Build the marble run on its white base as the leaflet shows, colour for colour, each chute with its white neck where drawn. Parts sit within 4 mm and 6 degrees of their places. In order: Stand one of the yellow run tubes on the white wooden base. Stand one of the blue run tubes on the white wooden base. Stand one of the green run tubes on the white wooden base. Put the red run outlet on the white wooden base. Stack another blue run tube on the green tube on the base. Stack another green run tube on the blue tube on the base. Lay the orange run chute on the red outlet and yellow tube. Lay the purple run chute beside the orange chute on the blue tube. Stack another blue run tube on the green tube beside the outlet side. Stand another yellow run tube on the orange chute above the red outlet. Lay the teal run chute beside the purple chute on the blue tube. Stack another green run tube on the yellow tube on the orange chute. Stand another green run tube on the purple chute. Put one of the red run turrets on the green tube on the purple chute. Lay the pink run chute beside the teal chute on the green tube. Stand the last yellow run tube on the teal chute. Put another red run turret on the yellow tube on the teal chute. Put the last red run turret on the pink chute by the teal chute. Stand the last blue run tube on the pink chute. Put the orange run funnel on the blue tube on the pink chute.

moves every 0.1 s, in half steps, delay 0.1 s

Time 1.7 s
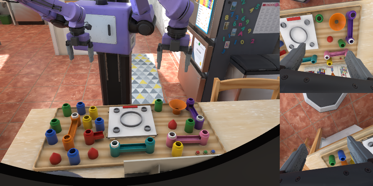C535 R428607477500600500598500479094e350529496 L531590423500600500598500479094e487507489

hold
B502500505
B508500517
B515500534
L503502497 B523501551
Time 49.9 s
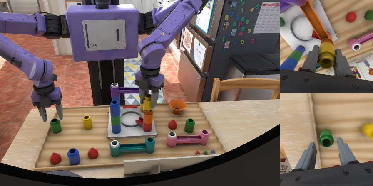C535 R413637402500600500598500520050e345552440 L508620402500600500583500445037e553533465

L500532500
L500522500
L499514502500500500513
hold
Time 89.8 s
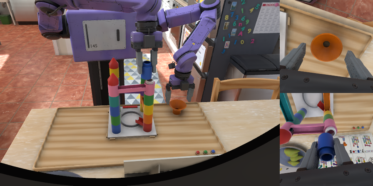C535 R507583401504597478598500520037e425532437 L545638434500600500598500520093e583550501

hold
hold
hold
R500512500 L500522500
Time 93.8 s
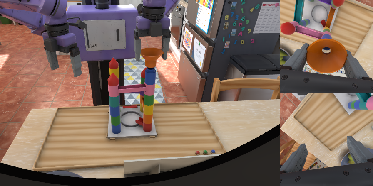C535 R436584402500600500589500454094e360532439 L508571402500600500598500520080e546517477

L502532501
L502530501
L500522500
L499514502500500500513
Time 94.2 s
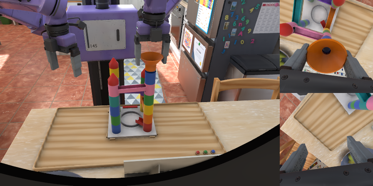C535 R436584402500600500589500454094e360532439 L509576402499600500598500520080e547518476

hold
L500504500
L501496498
L500490500
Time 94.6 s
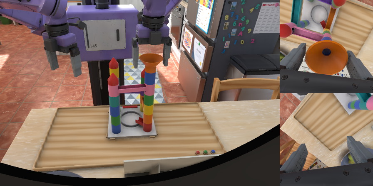C535 R436584402500600500589500454094e360532439 L509577402499600500598500520093e547518476

L500466500e496496502
L502438501e488490505
L509408502e484482510
L520394507e483478517
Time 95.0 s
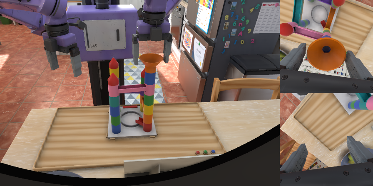C535 R436584402500600500589500454094e360532439 L509570402499600500598500520093e546517477

L546400517e500482527
L575426526e522490535
L600468534e550504543
L612506537e565516547
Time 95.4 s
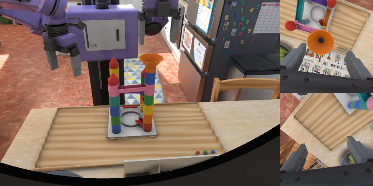C535 R435584402500600500589500454094e360532439 L517555405499600500598501520093e549514483

L609540537e574528546
L597558532e571534541
L574564525e560536531
L552560519
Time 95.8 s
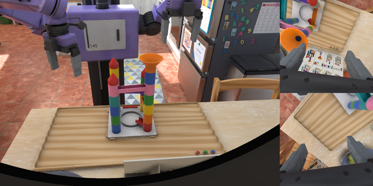C535 R436584402500600500589500454094e360532439 L535561411499600500598501520093e561520490

L529540509
hold
hold
L499500502
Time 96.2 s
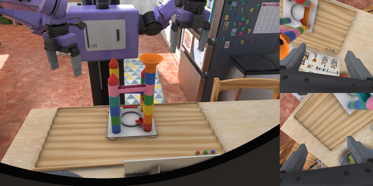C535 R436584402500600500589500454094e360532439 L540568412499600500598501520093e564522492

hold
hold
hold
hold
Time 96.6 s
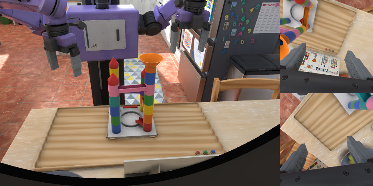C535 R436584402500600500589500454094e360532439 L540568412499600500598500520093e564522492

hold
hold
hold
hold
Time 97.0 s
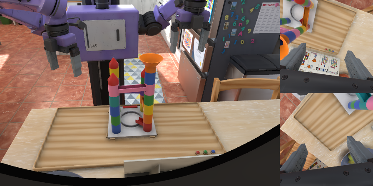C535 R436584402500600500589500454094e360532439 L540567412499600500598500520093e564522492

hold
hold
hold
hold
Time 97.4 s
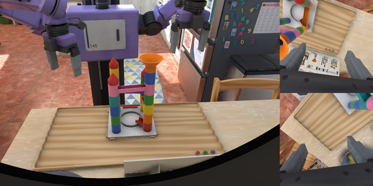C535 R436584402500600500589500454094e360532439 L540567412499600500598500520093e564522492

done
